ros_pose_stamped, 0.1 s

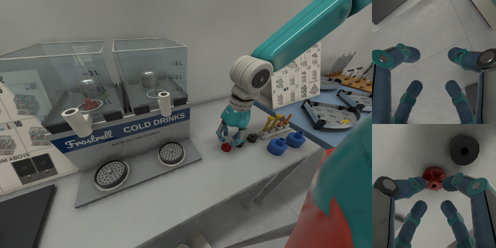R 284 -352 794, -1 1 -100, -92 39 1, 28, tips 0 -21 123, 21 0 123, 0 21 123, -21 0 123. L 272 428 943, 1 0 -100, 0 -100 0, 45, tips 0 30 123, 29 0 123, 0 -29 123, -29 0 123. Base. Head -38 40. Camera 143 -52 1104, 60 -47 -64, -62 -79 0
right_pose: {position: {x: 0.2842, y: -0.3523, z: 0.7938}, orientation: {x: 0.552, y: -0.834, z: -0.004, w: 0.001}}
right_gripper: {position: 0.0283}
right_thumb: {thumb_x: 0.0000, thumb_y: -0.0210, thumb_z: 0.1229}
right_index: {index_x: 0.0210, index_y: 0.0000, index_z: 0.1231}
right_middle: {middle_x: 0.0000, middle_y: 0.0207, middle_z: 0.1230}
right_ring: {ring_x: -0.0209, ring_y: 0.0000, ring_z: 0.1228}
left_pose: {position: {x: 0.2718, y: 0.4285, z: 0.9432}, orientation: {x: -1.000, y: 0.000, z: -0.005, w: 0.001}}
left_gripper: {position: 0.0452}
left_thumb: {thumb_x: 0.0000, thumb_y: 0.0296, thumb_z: 0.1232}
left_index: {index_x: 0.0291, index_y: 0.0000, index_z: 0.1229}
left_middle: {middle_x: 0.0000, middle_y: -0.0291, middle_z: 0.1229}
left_ring: {ring_x: -0.0291, ring_y: 0.0000, ring_z: 0.1229}
base: {forward: 0.0000, left: 0.0000, turn_left: 0.000}
head: {pan: -0.665, tilt: 0.697}

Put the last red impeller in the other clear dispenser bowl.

right_pose: {position: {x: 0.2838, y: -0.3517, z: 0.7786}, orientation: {x: 0.552, y: -0.834, z: -0.004, w: 0.001}}
right_gripper: {position: 0.0281}
right_thumb: {thumb_x: 0.0000, thumb_y: -0.0211, thumb_z: 0.1229}
right_index: {index_x: 0.0209, index_y: 0.0000, index_z: 0.1224}
right_middle: {middle_x: 0.0000, middle_y: 0.0199, middle_z: 0.1231}
right_ring: {ring_x: -0.0210, ring_y: 0.0000, ring_z: 0.1227}
left_pose: {position: {x: 0.2720, y: 0.4284, z: 0.9430}, orientation: {x: -1.000, y: 0.000, z: -0.004, w: 0.001}}
left_gripper: {position: 0.0461}
left_index: {index_x: 0.0297, index_y: 0.0000, index_z: 0.1226}
left_middle: {middle_x: 0.0000, middle_y: -0.0296, middle_z: 0.1226}
left_ring: {ring_x: -0.0296, ring_y: 0.0000, ring_z: 0.1226}
base: {forward: 0.0003, left: 0.0000, turn_left: 0.000}
